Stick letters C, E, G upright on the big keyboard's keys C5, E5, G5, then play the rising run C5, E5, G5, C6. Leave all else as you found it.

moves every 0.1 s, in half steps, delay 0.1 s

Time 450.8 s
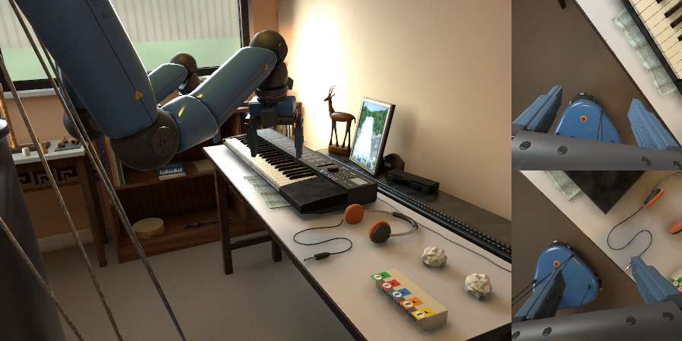C520 R506561445505598517596500473094e455531377 L452569519513598517588497452094e399536449

hold
B500503500
B500510502
B499519504
B499528505
B498537506
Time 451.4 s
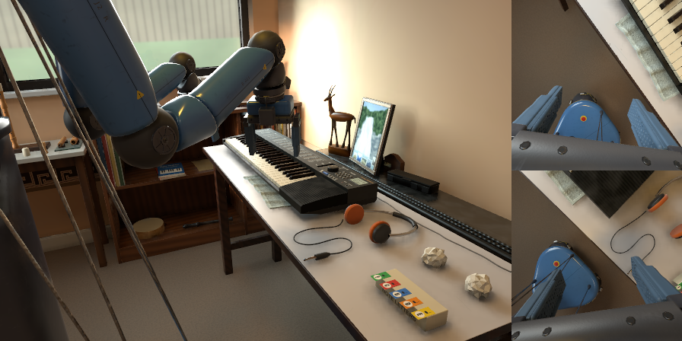C520 R505561448505598518596500474094e454531381 L451569522512598517588497452094e397536452

B498544508
B498547509
B498549509
B497550509
B497550509
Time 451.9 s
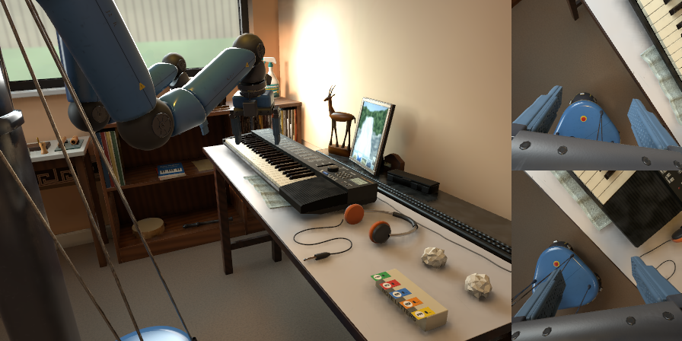C520 R494561478504598517597500477094e446531405 L437569550512598517589497455094e388536475

B498546509
B498541508
B499535507
B499528505
B499519504
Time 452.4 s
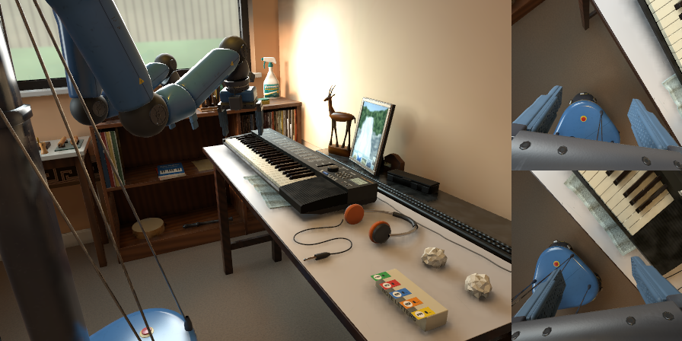C520 R484561503504598517598500480094e438531430 L425570574512598517591497458094e378536497

B499509502
hold
hold
hold
hold
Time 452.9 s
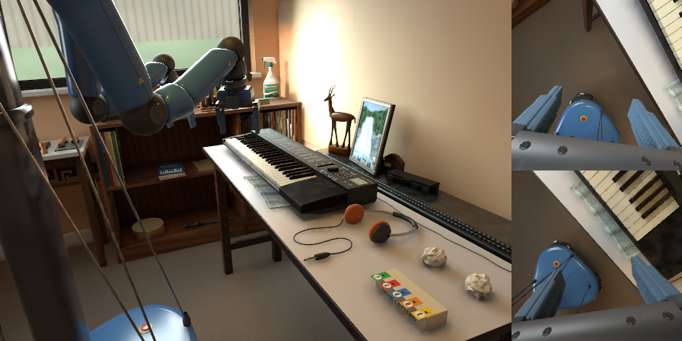C520 R482561506504598518598500480094e436531435 L423569576511598518591497458094e375536502

hold
hold
hold
hold
hold
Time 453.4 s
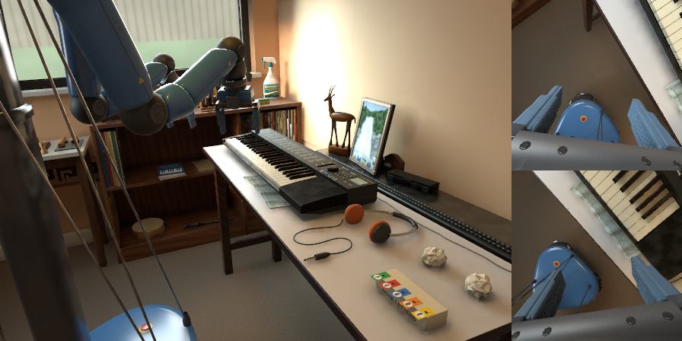C520 R482561506504598517598500480094e436531435 L423569577511598518591497459094e375536502

R506502485500498496460 L508500497498490498460
R515504470499498492460 L517500494493478495460
R523508451499496488460 L527500491489464489460
R531510436500494484500 L537500488485452488500
R536512426500494480500 L543502485481444488460
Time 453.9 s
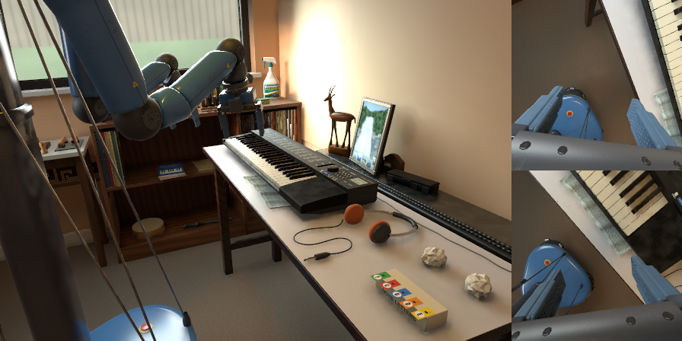C520 R486563498510598517598493483092e434532431 L428570575513598514597490479084e376536504

R538514421498494478460 L544500483481442488460
R537514419498494478470 L544500483479440488460
R538512421498494478500 L544502483477440490460
R538512421498494478500 L545502485477438492466
R538512421498494478500 L545500485477438494500
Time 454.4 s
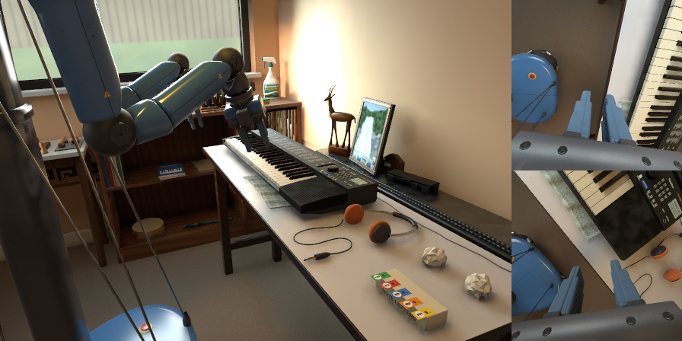C520 R496566477528594517596473489040e425536416 L440570571518598503591482536012e380536510

R537512419500494478500 L547500485475440497500
R537512419500492478500 L545500485475440497500
R537512419498494478500 L544500483476440499500
R536512422498494478500 L544500483474440501500
R536512424498494478500 L543500485474440503500
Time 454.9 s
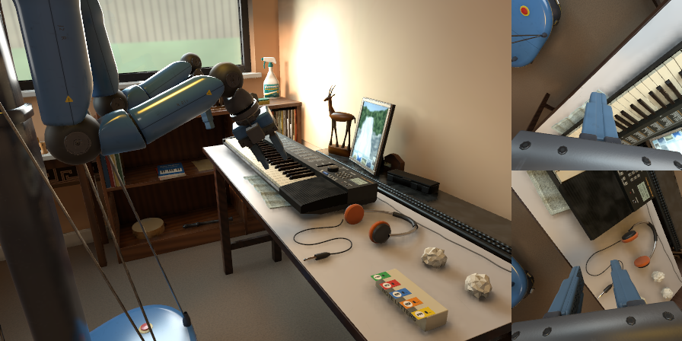C520 R507569454546587519589454495040e413536406 L453570566521597492556494583000e386536516

R538512421498494478500 L543500485474440505500
R538512421498494478500 L543500485473440507500
R538510421500494478500 L545500485473440507500
R536510422500494478500 L545500485473442509500
R535510420498494478500 L542500483473442511500
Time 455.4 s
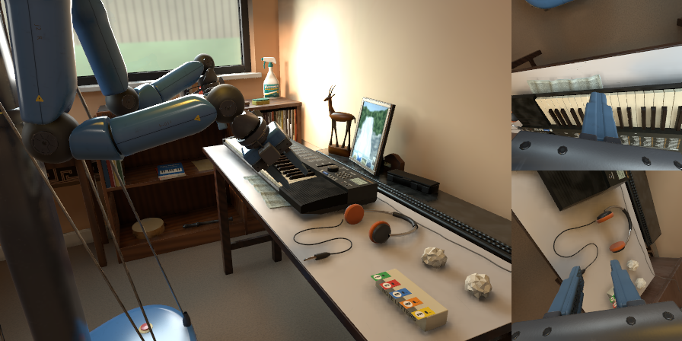C520 R516572435560577521579439501040e403535406 L463570563523596482507517598000e393535521

R536510422498494478500 L543500485473442513500
R536510422498494480500 L543500485473442515500
R536510422498494480500 L543500485474444517500
R538510421498492478500 L543500485474444519500
R538510421498492478500 L542500483474444519500
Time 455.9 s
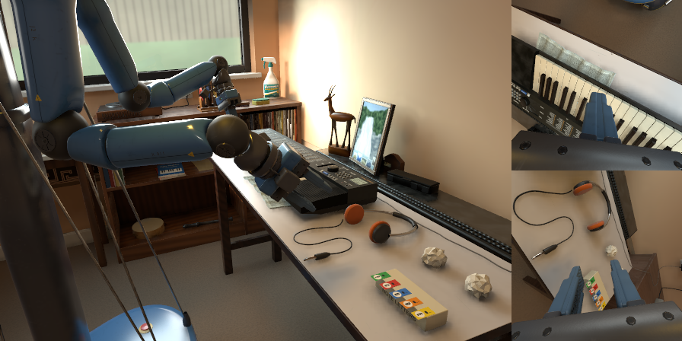C520 R527575411574563525563423506040e404535412 L476571558523592470448538577000e401533527

R536510422498494478500 L542500483472444521500
R534510422498494478500 L541498485472444523500
R534510422498494478500 L543498485475446525500
R532508428498494480500 L543500485475446527500
R529506434498494482500 L541500485475446527500
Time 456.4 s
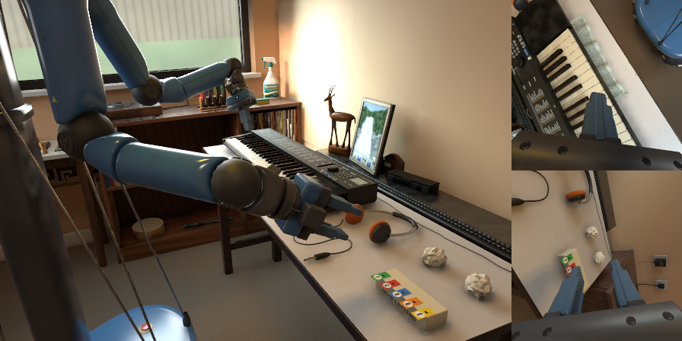C520 R536578390584547529545412511040e417536410 L488571554522588459411536529000e410529531

R523504451499496488500 L540498483475448529500
R514504466499498492500 L541498485475450529500
R506502485 L537498488477452529500
L531500489481458526500
L523500491486470520500
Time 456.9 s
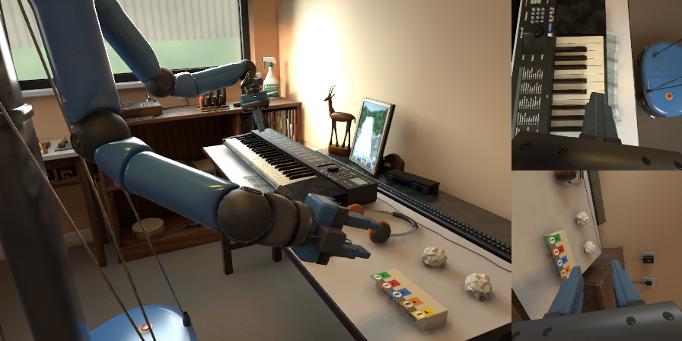C520 R541579380586539532537408513040e426536404 L499571549520584449403510478000e419524536

L516500496491482513500
L508498499495490507500
hold
hold
hold
hold
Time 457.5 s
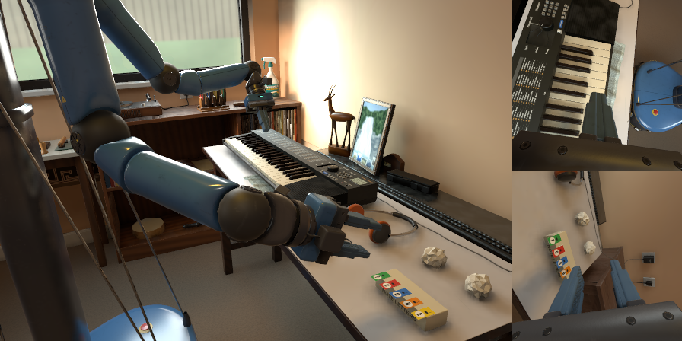C520 R541579380586539531537408513040e426536404 L502571549519582446406500466000e423521537

hold
R500500498 L498498500
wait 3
R500502500 L500504500
R500514500e500516500 L500516500e500516500
R500530500e498534500 L500530500e500534500
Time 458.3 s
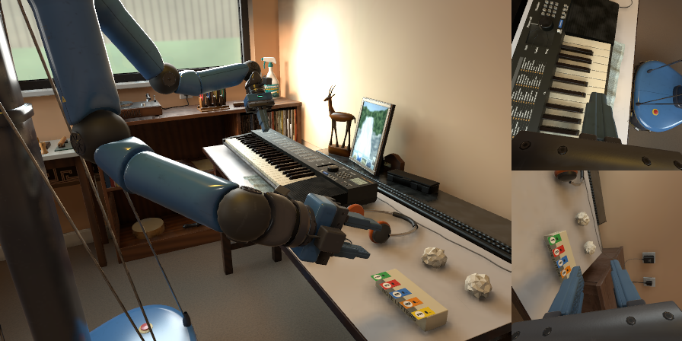C520 R541579380586539531537408513040e426536404 L502571549519582446406500466000e423522537

R500544500e500544500 L500544500e500544500
R500552500e502542500 L500552500e500544500
R500548500e502542500 L500550500e500542500
R500542500e500542500 L500542500e500542500
R500542500e500542500 L500540500e500542500
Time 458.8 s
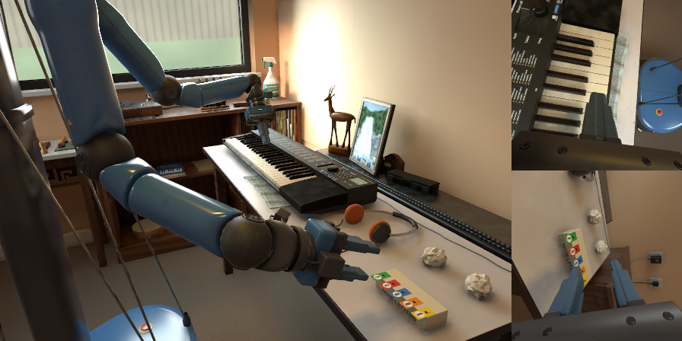C520 R541592380586539531537408513040e426547404 L502583549519582446406500466000e423532537

R500540500e500542500 L500540500e498542500
R500538500e498542500 L500538500e498542500
R500530500e496542502 L500530500e498542500
R498516500e496528502 L500516500e498528500
hold
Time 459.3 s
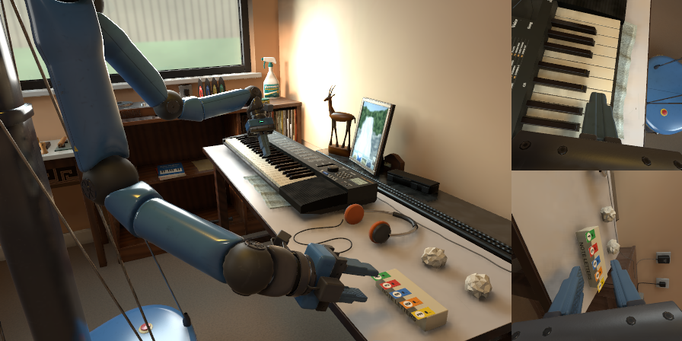C520 R541602380586539531537408513040e426558404 L502594549519582446406500466000e423544537

hold
hold
hold
R507504505
R515506510
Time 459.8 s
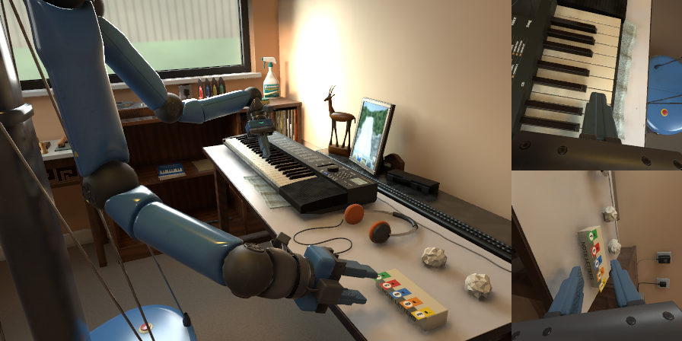C520 R541603380586539531537408513040e426559404 L502594549519582446406500466000e423545537

R522508516498500498500
R526510519
R526510519
R526508515
R523508511
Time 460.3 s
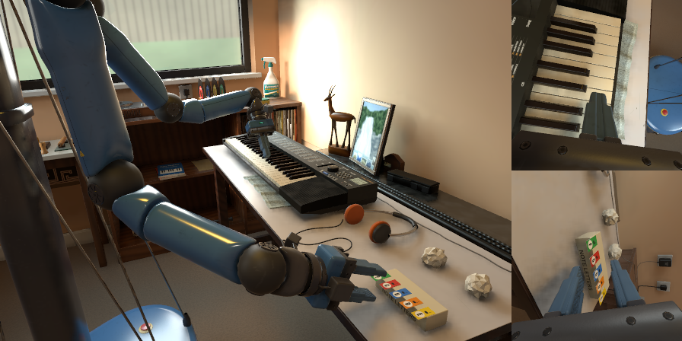C520 R547605384587539531536408514040e429559403 L502594549519582446406500466000e423545537

R523506510
R521504508
R515502506
R508500503
hold
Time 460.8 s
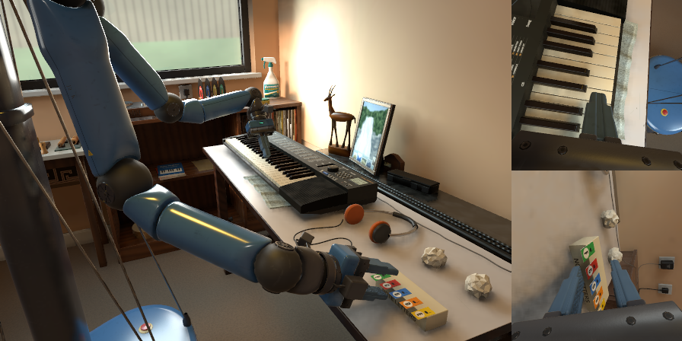C520 R553606387587539531536408514040e434558402 L502594549519582446406500466000e423545537

hold
R500500500500500500460
hold
hold
hold
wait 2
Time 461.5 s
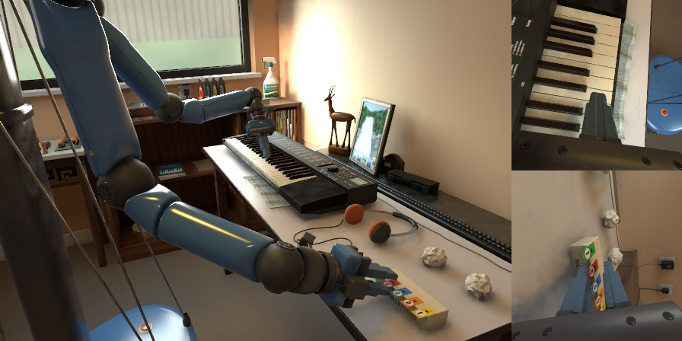C520 R553607387587539531537408514015e434558402 L502594549519582446406500466000e423545537

hold
hold
hold
R498496500
R498492500
R496484498
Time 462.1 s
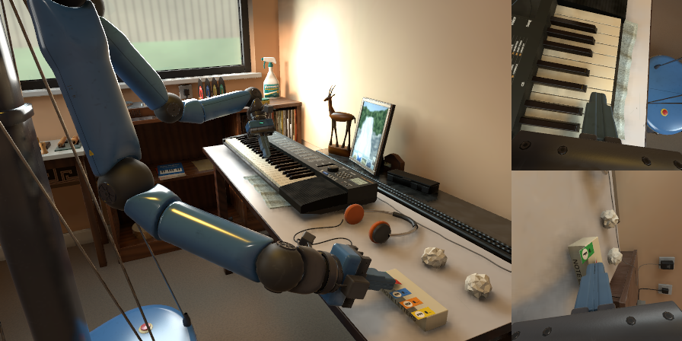C520 R553606387587539531536408514000e434558402 L502594549519582446406500466000e423545537

R491478495
R489476495
R492478497
R494486499
R498496500
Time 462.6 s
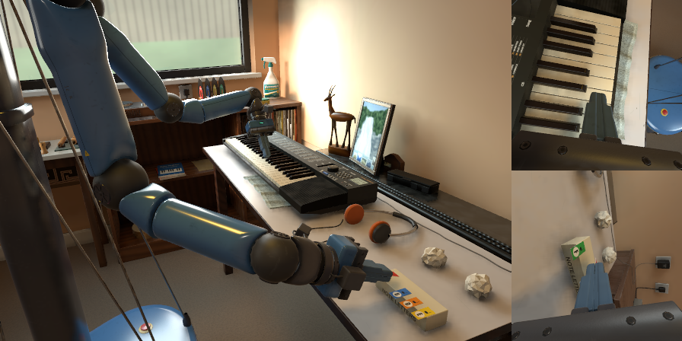C520 R551601386587539531537408514000e431559403 L502594549519582446406500466000e423545537

hold
hold
R492490521500500502500 L498502504
R485482544498500504500 L499504508
R475476567497500508500 L499506512
R469472582495500513500 L500508514
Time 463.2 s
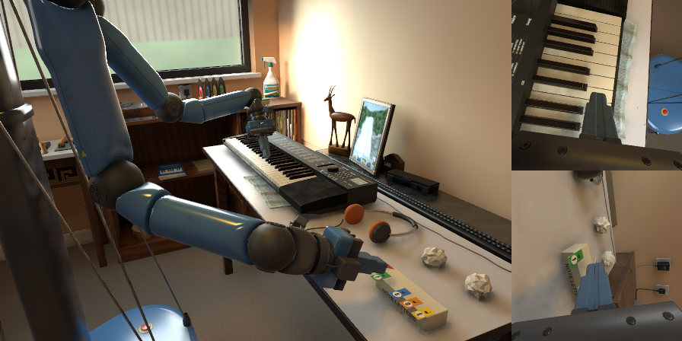C520 R549599391586541531538409514000e427559405 L502595549519582446406500466000e423545538

R466474592496500515500 L500508516
R466476594496500515500 L502508514
R466480594496498515500 L501508510
R464484597495498513500 L501506508
R465488599495500513500
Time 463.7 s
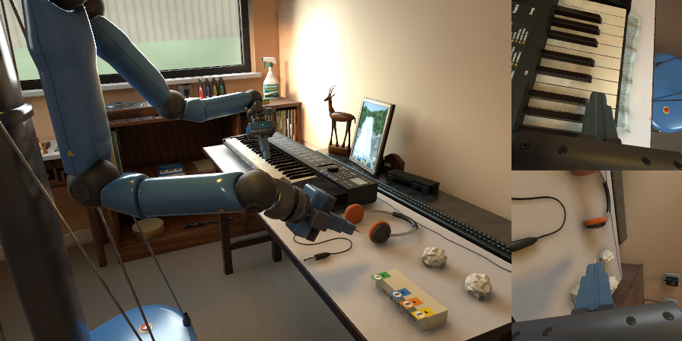C520 R540592415580553529550415518000e414560410 L502597553519582446406500466000e425543540

R465490599496500515500
R464490597495500513500
R464492597497500512500
R465496599497498510500
R465496599497498508500
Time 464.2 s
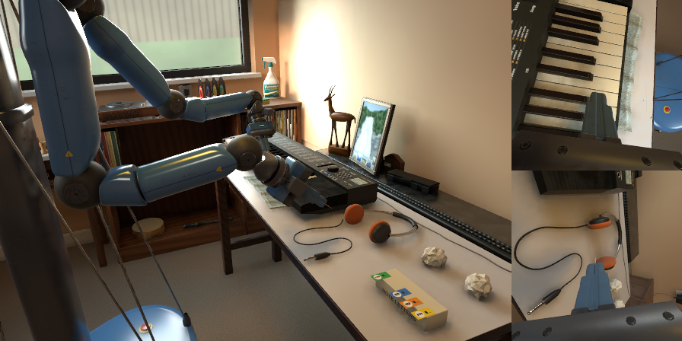C520 R531590440573563526559422522000e411560408 L502597554519582446406500466000e425543541

R465496599499500508500
R465496599499500508500
R465498599499500506500
R467498600498500504500
R465498599500498504500
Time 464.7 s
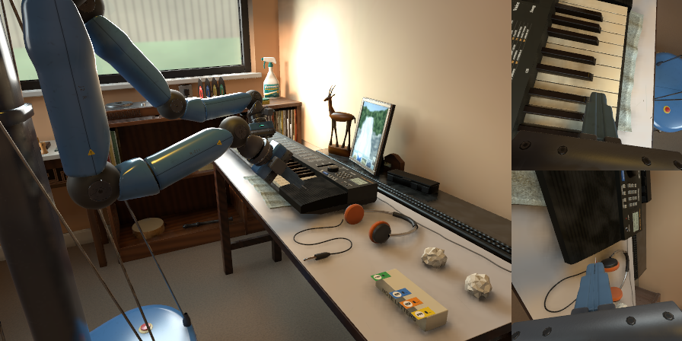C520 R521589469568569524565428524000e417560409 L502597554519582446406500466000e425543541

R465500599
R467500598
R467500600
R465504600502500498500
R467506598502500496500
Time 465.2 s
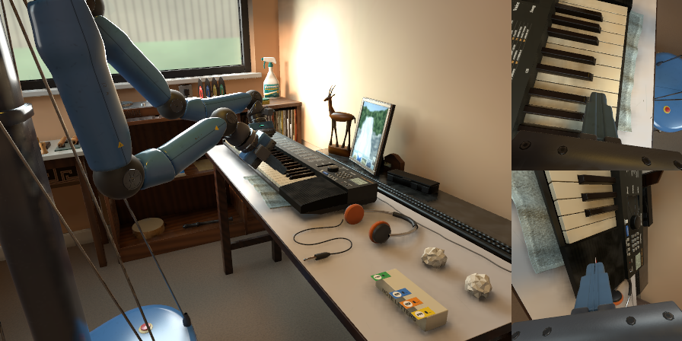C520 R511589497567570524566429524000e425559419 L502597554519582446406500466000e425543541

R467508598502498496500
R467512598502498496500
R467516598
R466518596504500498500
R470520588504500496500
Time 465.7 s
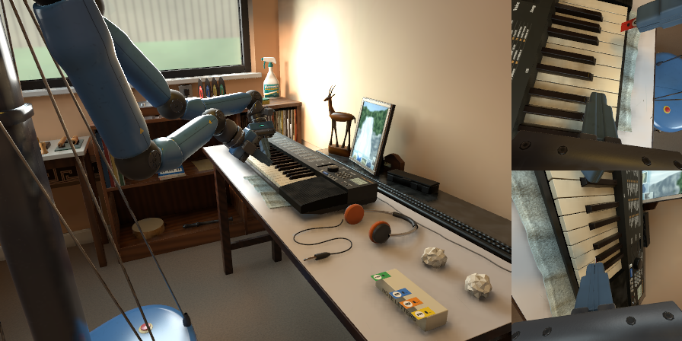C520 R502592524570567524563426524000e430555436 L502597554519582446406500466000e425543541

R474522575
R480516557
R486512536500498500500
R494506517
R498500504
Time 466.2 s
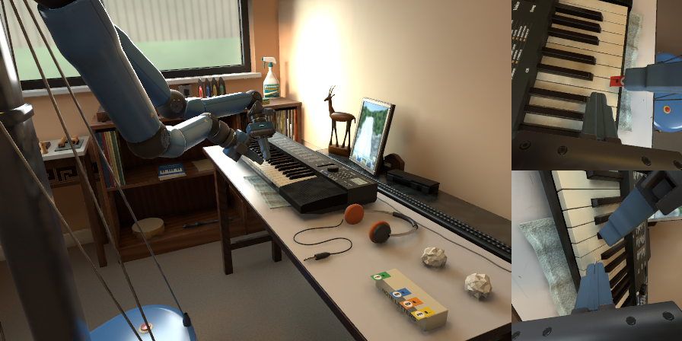C520 R496597542571566525561424523000e431548452 L502598554519582446406500466000e425543541

hold
hold
R510506501 L503500490
R521514504500502500500 L508502477
R521516504 L510504467
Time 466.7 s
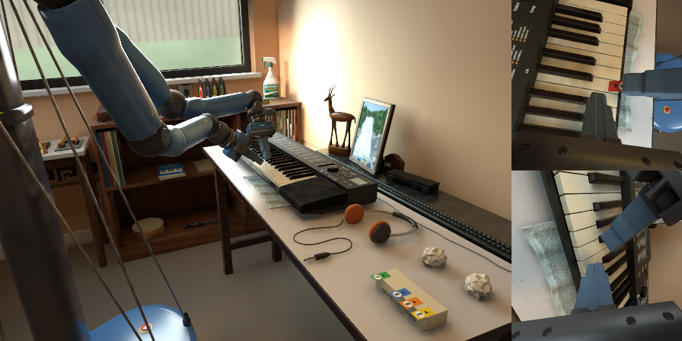C520 R497598543571566526561424523000e431548453 L502597553519582446406500466000e425543540

R514516502 L514508462
R508514501 L512514464
R504510500 L509518471
R502506500 L504518485
R502502500500500500510 L502516496
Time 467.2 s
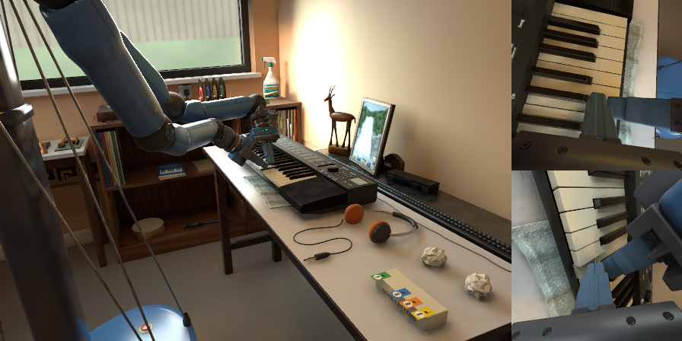C520 R500602544571565525561424523000e433546455 L505601544519582446406500466000e425544536

R500500500498500500507 L502510500500500498500
R500500500 L500508500
R500500500500500500500 L498508500
L498508498
R500500500 L500508500
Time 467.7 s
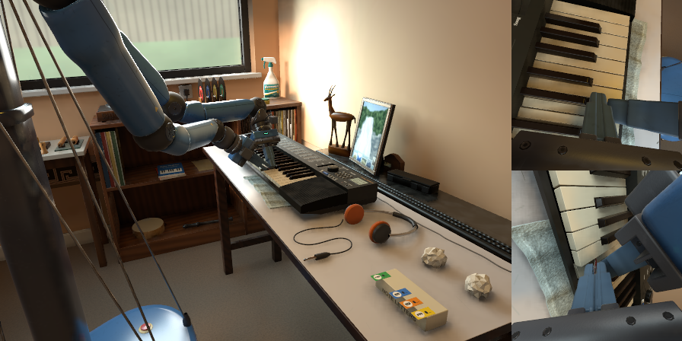C520 R500602544571565525561424523004e434546456 L506603544520582446406500466000e425544536

R496500498
R492498497 L500508500
R487500495 L500510498
R488502497 L498510498
R490508497 L498510498
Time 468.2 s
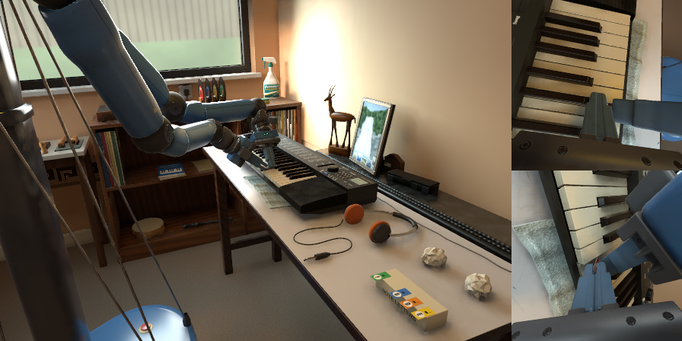C520 R499602543571565525561424523004e433547454 L506603544520582446406500466000e426544536

R492508497 L500510500
R492510497 L502508500
R491506495
R489504495
R485500494 L500510500
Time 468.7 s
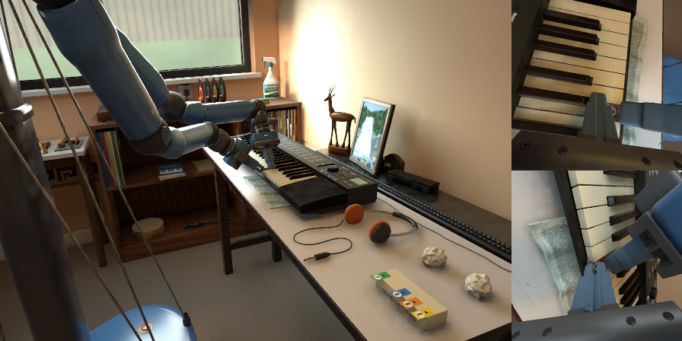C520 R496604542572565525561424523004e431548453 L506604543520582446406500466000e426544536

R481494494500500500536 L500512500
R481492494
R485488496 L500510500
R492486497 L500496500
R496488498 L500480500
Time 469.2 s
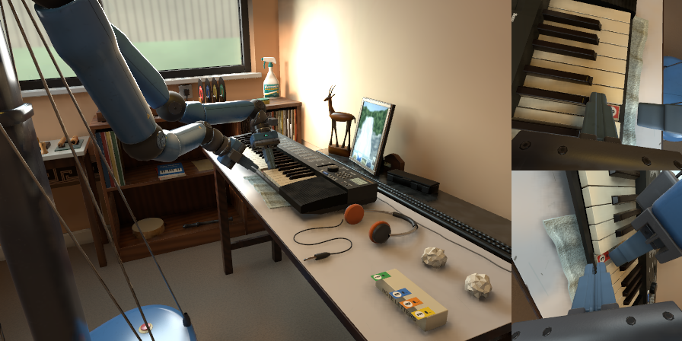C520 R491602540572565525561424523006e429550450 L506604543520582446406501466000e426544536

R496492500 L502468500
R498492500 L500466500
L498478498
hold
hold
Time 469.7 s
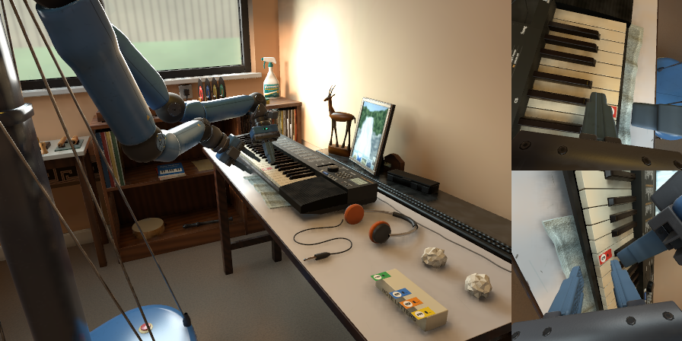C520 R490600540571565525561424523040e428550449 L506598544520582446406500466000e425545536

R500500500
hold
hold
R506492477 L502496498
R513484454 L502494496
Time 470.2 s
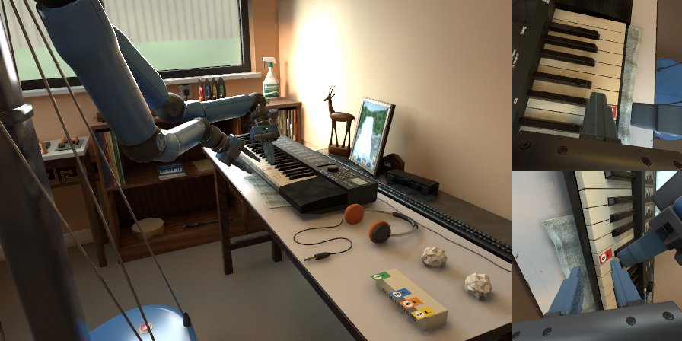C520 R490600540571565525561424523040e428550449 L506598543520582446406500466000e425545536

R523478433500500502500 L502494496
R527474419498500504500
R530474408
R530476404498500502500
R531482402498502504500
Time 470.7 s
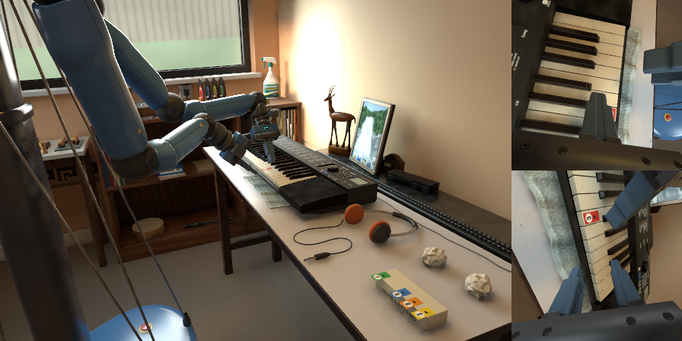C520 R496594521570567525563426524040e427557432 L506597543520582446406500466000e425545535

R531484402498502504500
R532486404
R532490404498500502500
R531492402
R531494400
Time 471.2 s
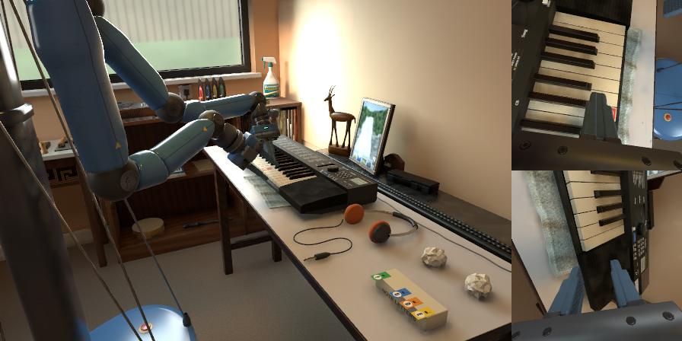C520 R505590495567570524565428524040e421560415 L506597543520582446406500466000e425545535

R531496402
R531498402
R531500402
R531500402
R533500402502500498500
